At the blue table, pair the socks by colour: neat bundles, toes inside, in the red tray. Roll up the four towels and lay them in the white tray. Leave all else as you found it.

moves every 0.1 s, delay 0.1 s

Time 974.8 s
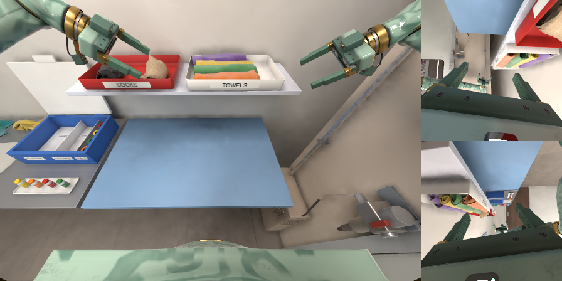C550 R577557362421560512501521402100e622537285 L454549361579560513499479598100e387534288 E500550

hold
hold
hold
hold
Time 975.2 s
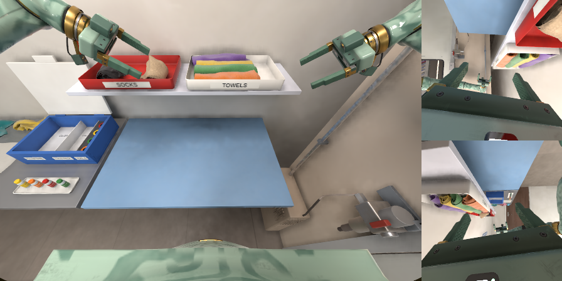C550 R577557362421560512501521402100e622537285 L454549361579560513499479598100e387534288 E500550

hold
hold
hold
hold
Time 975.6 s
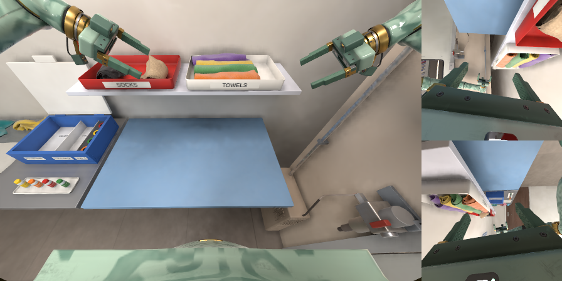C550 R577557362421560512501521402100e622537285 L454549361579560513499479598100e387534288 E500550

done
